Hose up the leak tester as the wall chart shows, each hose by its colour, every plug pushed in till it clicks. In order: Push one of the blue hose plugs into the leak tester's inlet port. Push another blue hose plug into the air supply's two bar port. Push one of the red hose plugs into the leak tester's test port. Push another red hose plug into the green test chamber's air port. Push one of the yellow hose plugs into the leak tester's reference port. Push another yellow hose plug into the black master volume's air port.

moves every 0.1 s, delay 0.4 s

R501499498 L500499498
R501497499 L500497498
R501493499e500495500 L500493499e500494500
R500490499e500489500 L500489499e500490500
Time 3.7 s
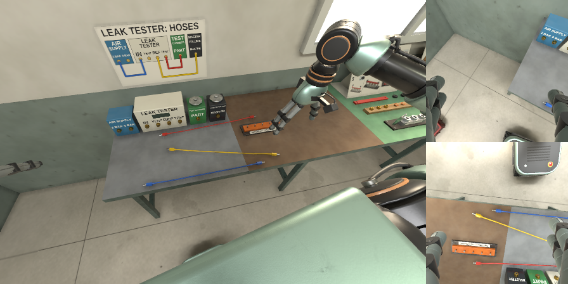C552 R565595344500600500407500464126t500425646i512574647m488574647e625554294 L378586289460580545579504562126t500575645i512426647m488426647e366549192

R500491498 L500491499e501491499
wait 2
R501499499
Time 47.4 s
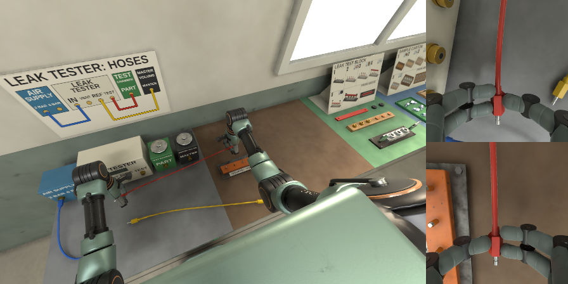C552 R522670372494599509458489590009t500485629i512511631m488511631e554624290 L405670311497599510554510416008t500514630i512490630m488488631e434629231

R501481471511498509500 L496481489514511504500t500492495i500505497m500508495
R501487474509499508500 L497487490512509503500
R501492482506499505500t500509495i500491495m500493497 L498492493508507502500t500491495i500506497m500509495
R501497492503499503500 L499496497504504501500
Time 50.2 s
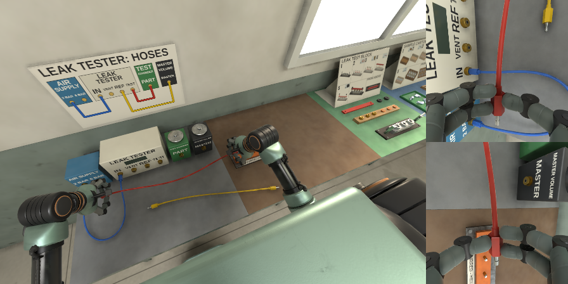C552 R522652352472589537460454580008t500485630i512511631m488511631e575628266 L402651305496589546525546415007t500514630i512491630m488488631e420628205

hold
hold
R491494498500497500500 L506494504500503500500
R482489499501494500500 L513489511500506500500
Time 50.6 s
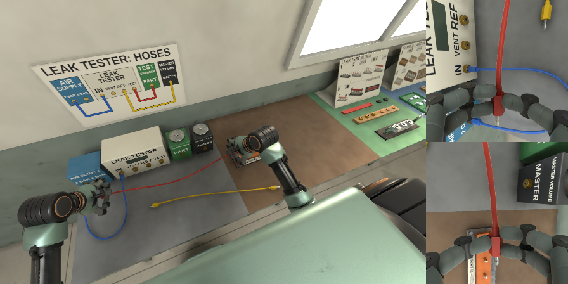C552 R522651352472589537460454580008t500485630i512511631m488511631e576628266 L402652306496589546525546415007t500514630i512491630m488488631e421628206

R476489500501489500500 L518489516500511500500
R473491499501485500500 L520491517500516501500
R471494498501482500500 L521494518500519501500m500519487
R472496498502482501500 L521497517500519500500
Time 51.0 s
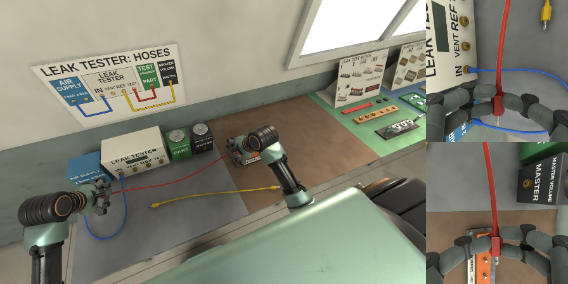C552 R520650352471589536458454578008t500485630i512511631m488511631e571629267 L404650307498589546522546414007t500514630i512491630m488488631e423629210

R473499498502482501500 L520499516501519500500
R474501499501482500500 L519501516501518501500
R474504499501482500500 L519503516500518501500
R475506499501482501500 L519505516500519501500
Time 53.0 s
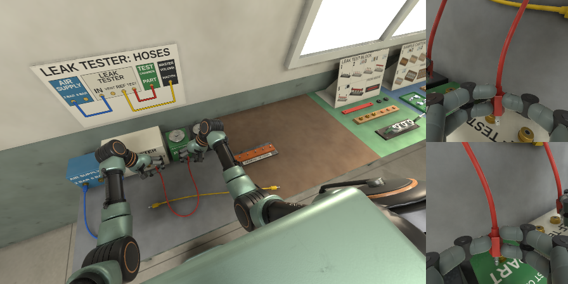C552 R469668351451587489416450481008t500486630i512511631m488511631e530623285 L440668339541589518421545457007t500514630i512491630m488489631e441621253

hold
hold
R500498501 L499498501499500500500
R499498504499500500500 L498498503
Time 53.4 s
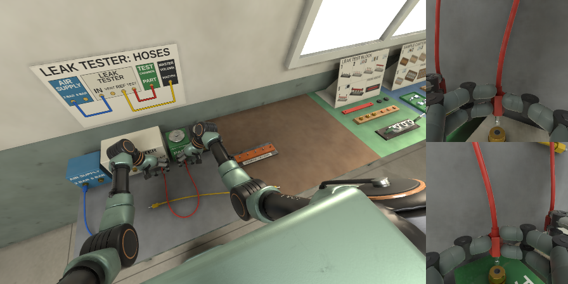C552 R466676351453586482420450467008t500486630i512511631m488511631e528619290 L442676342543590511415544471007t500514630i512491630m488489631e440617259

R499499505 L498498505499500500500
R499499504 L499499504
R499498504 L499498504
R499498504 L498499503
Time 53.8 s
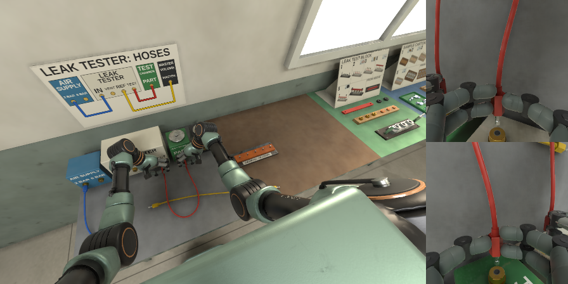C552 R466676352453587483420450467008t500486630i512511631m488511631e528619290 L442676342543590510415544471007t500514630i512491630m488489631e439617260

R499499504 L498499504
R499499504 L498499504
R499499503
L500499501
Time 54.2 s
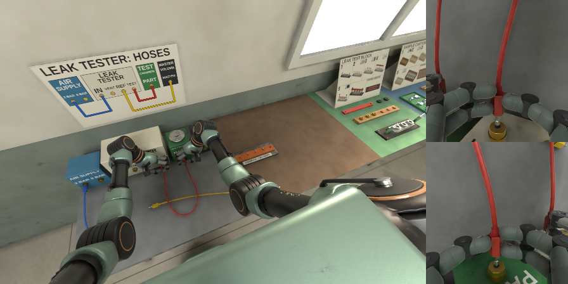C552 R465676354453586482420450468008t500486630i512511631m488511631e527617293 L441676345543590509415544470007t500514630i512491630m488489631e437614263

hold
hold
R498499505 L498499506501500500500
R496499511 L496499511502499501500
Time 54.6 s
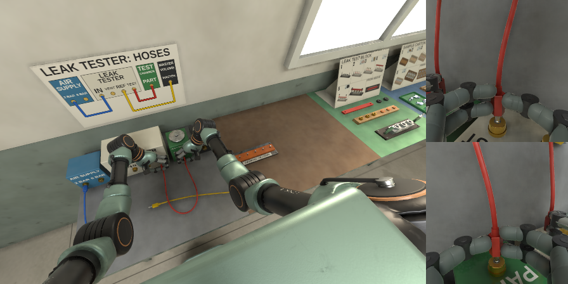C552 R464676356453586482420450468008t500486630i512511631m488511631e527616296 L441676346543590509415544470007t500514630i512491631m488489631e436613265

R494499515 L494499514
R494499515 L494499515
R495498513501501500500
R497498509 Lt500480484i500515489m500517489
R498498505i500483489m500483489 L498499505
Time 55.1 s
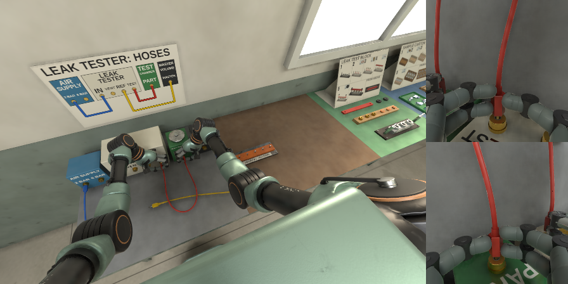C552 R463676358453586482420450468008t500486630i512511631m488511631e526615298 L440676349543590510415544470007t500514630i512491631m488489631e435612267

R500499500 L500499500
R501498497 L501498497
R502498496 L502498495
L501498497
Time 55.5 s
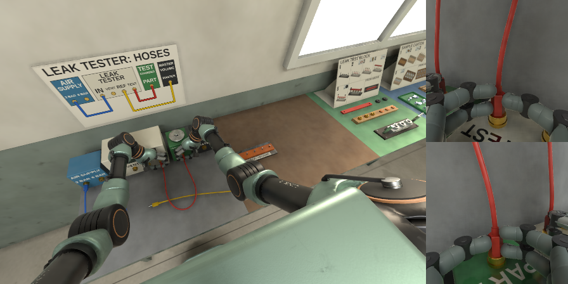C552 R462676361453586482420450468008t500486630i512511631m488511631e525613302 L439676352542590511415544470007t500514630i512491631m488489631e434610270

R501498498 L501499498
R501498499
hold
hold
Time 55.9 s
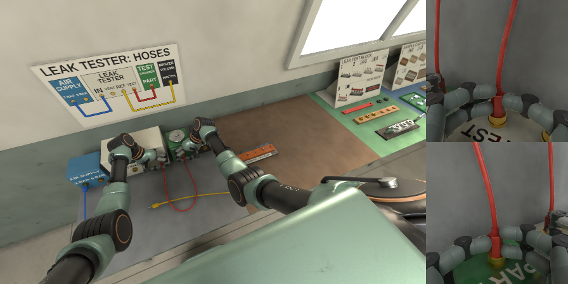C552 R463676358453586482420450468008t500486630i512511631m488511631e526615297 L440676349542590512415544470007t500514630i512491631m488489631e436612265

Rt500511494i500491495m500491495 L501499498t500489493i500508495m500509495
Rt500499500i500499500m500499500 Lt500501500i500501500m500501500
R501499498t500498500i500502500m500501500 L501499498t500502500i500499500m500499500
Rt500497500i500503500m500503500 Lt500503500i500497500m500497500
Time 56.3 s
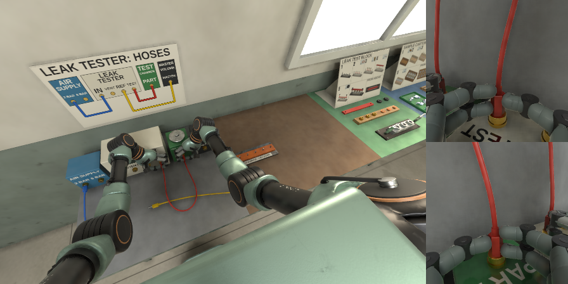C552 R463676358453587482420450468008t500486630i512511631m488511631e526614297 L440676349542590511415544470007t500514630i512491631m488489631e436612265

Rt500496500i500505500m500504500 Lt500504500i500495500m500496500
Rt500493500i500509500m500509500 Lt500507500i500490500m500491500
Rt500496500 Lt500506499i500491500m500493500
Ri500505499m500505499 Lt500503499m500496500
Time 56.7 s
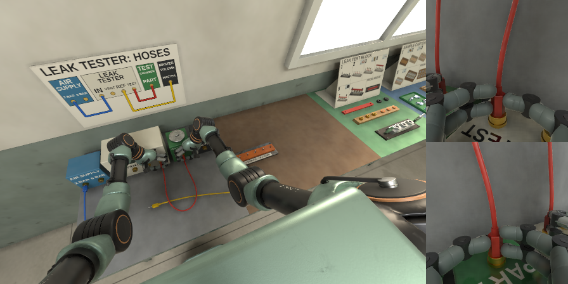C552 R463676358453587482420450468010t500484630i512511632m488512631e526614298 L440676349542590511415544470009t500516630i512491631m488488631e436612266

L500498499t500500499
Lt500499500
hold
hold
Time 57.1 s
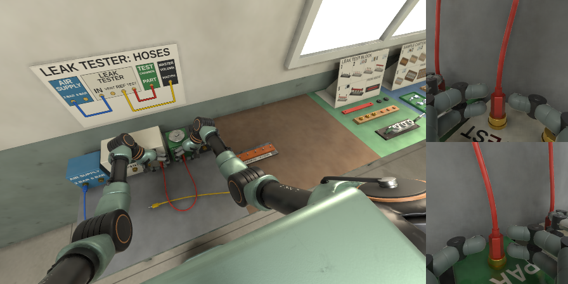C552 R463676358453587482420450468024t500478630i512520631m488520631e526614298 L440676349542590511415544470024t500522630i512481631m488480631e436612266

hold
R505491499t500499500i500501500m500502500 L498491496t500502500i500498500m500498500
R511483497 L494483493
R523475493500503500500i500501500m500501500 L489475487501498500500
R532473489499506500500t500499500 L486472482501495500500
R534476487499511500500 L485476479501490500500
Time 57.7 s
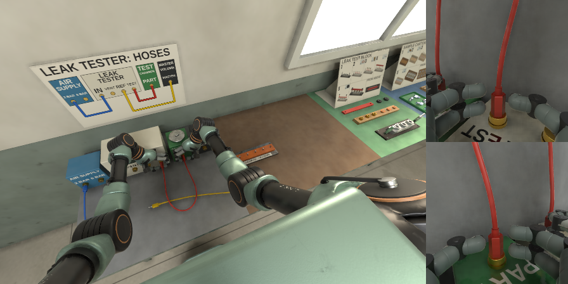C552 R463676358453586482420450468025t500478630i512521631m488520630e526615297 L440676349542590511415544470024t500521630i512480631m488480631e436612265

R534482486499516500500 L486481480501486500500
R532487485499518500500 L487487481501484500500
R531490485499519500500 L487490482501484500500
R531492486499519500500 L488492481501484500500
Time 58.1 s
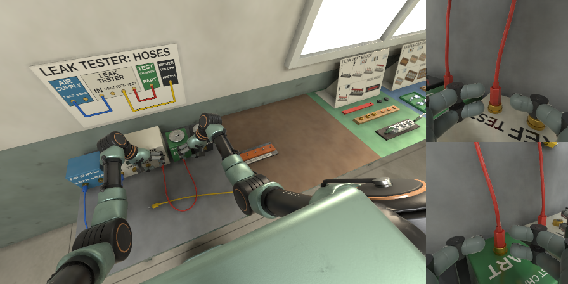C552 R472667356452586484418450472027t500477630i512521631m488522630e532620292 L436667344542590513416544468028t500523630i512478631m488478631e436616260

R531493485499519500500 L488493481501484500500
R529494485499518500500 L489494482501485500500
R529495485499518500500 L489495482501485500500
R529496486499518499500 L490496483501484500500
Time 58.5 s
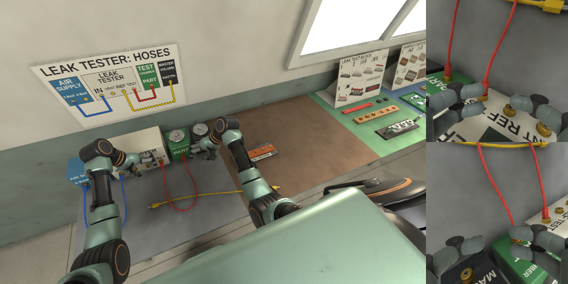C552 R487661350450586498414450497027t500477630i512522631m488522630e546628277 L429661336536590525427544449028t500523630i512478631m488478631e435624246

R530496486499519499500 L489496483501484500500
R528497485499519500500 L490497483501484500500
R527498485499518500500 L490498483501484500500
R527499486499519500500 L490499483501484501500
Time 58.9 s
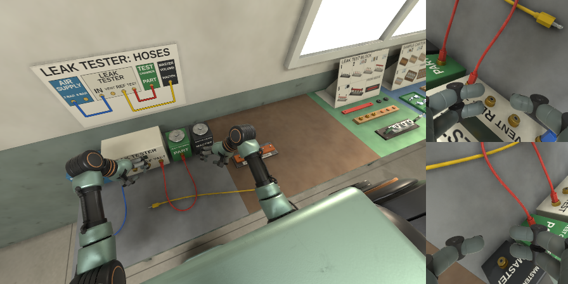C552 R498659345451587509415450518027t500477630i512522631m488522630e556630270 L424659330531589533438545436028t500523630i512478631m488478631e434627239

R526499487499519500500 L490499484501485501500
R526500487500518500500 L491500485501484500500
R525500486500518500500 L491500485501484500500
R523500487499519500500 L492500485501484501500
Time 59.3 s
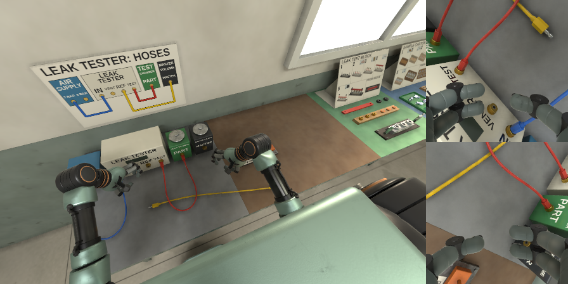C552 R512658339456587522425451544027t500477630i512522631m488522630e574629257 L419658322520589542458546422028t500523630i512478631m488478631e434630226

R522501487499519500500 L492501486501484501500
R521501488500518499500 L493502487501484500500
R520501489500518499500 L493502488501485500500
R518502490499519500500 L493503489502484501500
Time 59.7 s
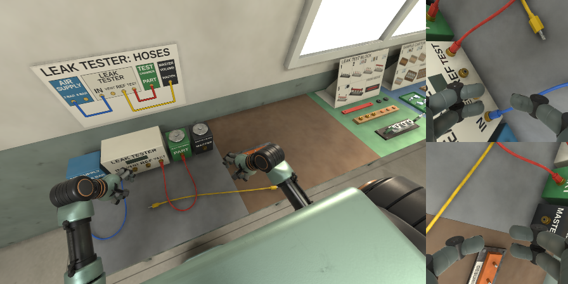C552 R523658334464587532440451563027t500477630i512522631m488522630e587624249 L414658316509588546477547415028t500523630i512478631m488478631e435631217

R516503491499519500500 L495504489501484501500
R514504492499519500500 L496504490501484501500
R511504493499518499500 L497503493501485501500
R507504495500515499500 L498504495501487500500
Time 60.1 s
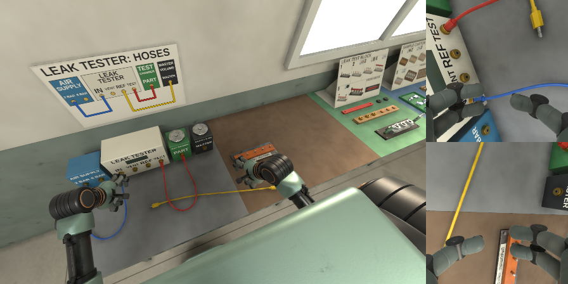C552 R532659330474588540459452578027t500477630i512522631m488522630e592620242 L411659311498587549496548413028t500523630i512478631m488478631e438631211

R503503497500511499500 L499503498501490500500
R501501498500507500500
L500500499
R500499500500500500500
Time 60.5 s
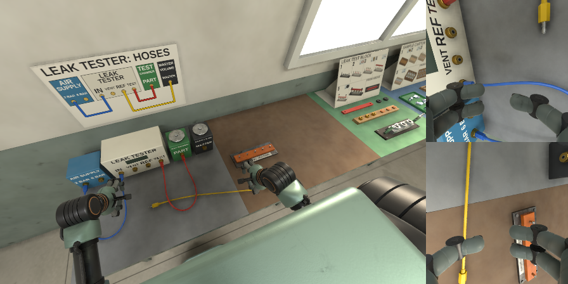C552 R537660327486589544482454587027t500477630i512522631m488522630e586620234 L409661308486587548516550415028t500523630i512478631m488478631e445631209

hold
hold
B495493500
B486481500
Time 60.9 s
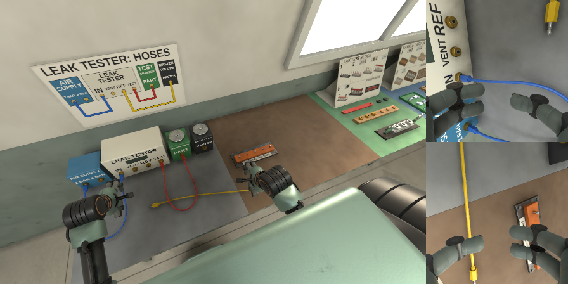C552 R538661327490589545489454588027t500477630i512522631m488522630e583621232 L409661308483586548522550416028t500523630i512478631m488478631e447631209

B476469500
B470461500
B467456500
B467457500
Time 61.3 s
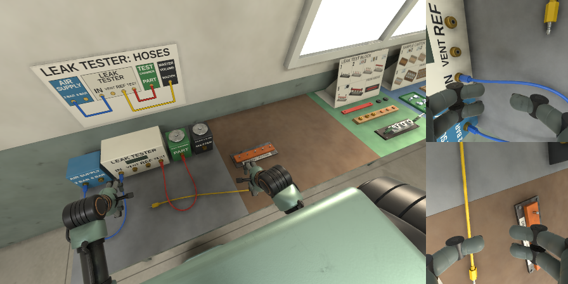C552 R538661327490589545488454588027t500477630i512522631m488522630e584621232 L409662308483586547522550416028t500523630i512478631m488478631e449631208

B473464500
L496501501500499500500 B482476500
B492489500
hold
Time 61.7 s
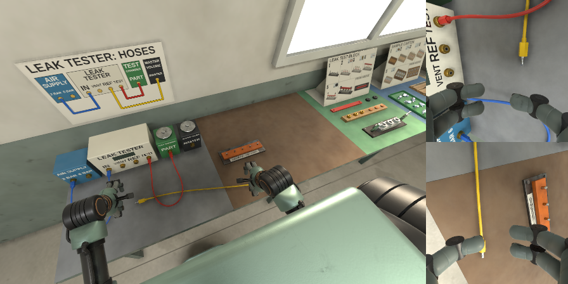C552 R538661327489589545489454588027t500477630i512522631m488522630e585621232 L409661308483586548521550416028t500523630i512478631m488478631e450631208

hold
L498501500
hold
hold
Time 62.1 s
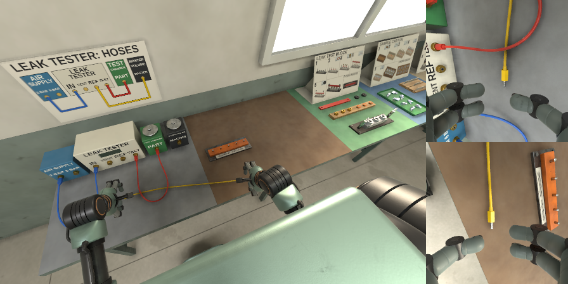C552 R536661327489588545489454588027t500477630i512522631m488522630e580622233 L407661308482586548522551417028t500523630i512478631m488478631e445631209

hold
hold
hold
hold
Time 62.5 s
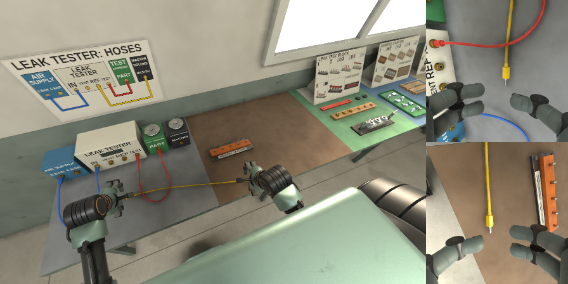C552 R538661327490589545488454588027t500477630i512522631m488522630e584621232 L409662308482586547522550416028t500523630i512478631m488478631e449631209

hold
R500505502497500499500 L500505502496499499500
R500512506493501499500 L498511506492499497500
R499517510488502498500 L496516510489499495500
